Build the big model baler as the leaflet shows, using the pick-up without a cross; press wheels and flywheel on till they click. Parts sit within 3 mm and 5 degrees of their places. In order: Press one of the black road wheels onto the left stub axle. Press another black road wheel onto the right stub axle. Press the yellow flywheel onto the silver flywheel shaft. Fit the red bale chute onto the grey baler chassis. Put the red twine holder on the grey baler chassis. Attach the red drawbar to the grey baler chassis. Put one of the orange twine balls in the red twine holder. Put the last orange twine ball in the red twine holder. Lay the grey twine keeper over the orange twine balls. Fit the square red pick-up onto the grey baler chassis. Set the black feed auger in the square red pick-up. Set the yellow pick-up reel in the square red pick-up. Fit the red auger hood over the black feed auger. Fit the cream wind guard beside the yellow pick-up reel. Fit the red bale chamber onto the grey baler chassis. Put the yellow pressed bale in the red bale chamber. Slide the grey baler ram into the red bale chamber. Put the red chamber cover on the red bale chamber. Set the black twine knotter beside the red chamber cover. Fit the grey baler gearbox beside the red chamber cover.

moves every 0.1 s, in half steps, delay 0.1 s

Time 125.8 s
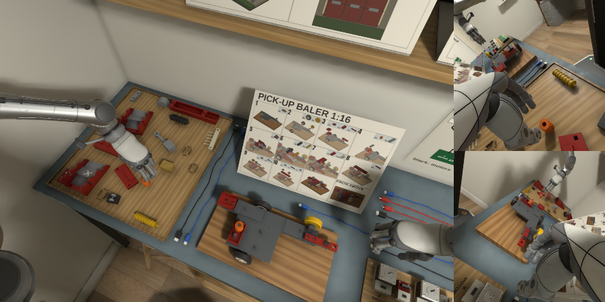C557 R597677289499600500409499541039t514523634i525579635m506579635r489579631e604626197 L428694355500600500416500554035t514475634i526424635m507424635r489456571e357589328

hold
L500498497
L503498497
hold
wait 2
L496516496501500499500
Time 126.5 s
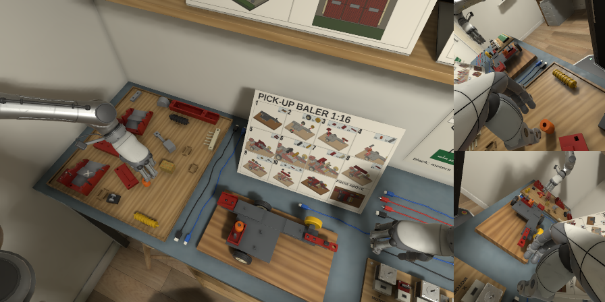C557 R597677289499600500409499541039t514523634i525579635m506579635r489579631e604626197 L428694355500600500416500554035t514475634i526424635m507424635r489456571e357589328

L493536493
L493546493
L496544496500498500500t500499500i500501500m500502500
L496530499t501495500i500505500m500505500
L499514496t501492500i500508500m500509500
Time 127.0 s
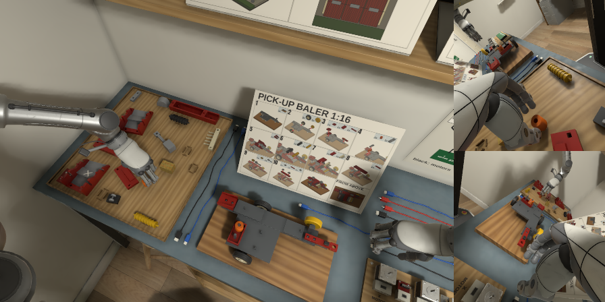C557 R597677289499600500409499541039t514523634i525579635m506579635r489579631e604626197 L427703354500600500415500553033t514474634i526425635m507425635r489456571e358594330

L499504496t502490500i500510500m500505500
Lt500497500i500505500m500505500
L500500497t500497500i500504500m500504500
Lt500497499i499502499m500503499
L500500500t501491497i499504498m500503498r500500497
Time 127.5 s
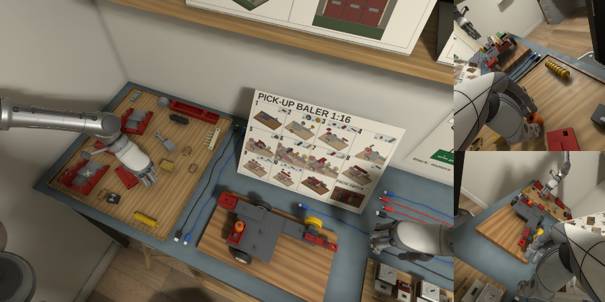C557 R597677289499600500409499541039t514523634i525579635m506579635r489579631e604626197 L427705354500600500415500553018t516467634i526434636m507433636r489456571e358595330

Lt501490497
Lt501490498i499505499m500505499r500500497
Lt500491498r500500497
L501496496t500492498r500500497
L510484490500502500500t500491498m499505498r500500497
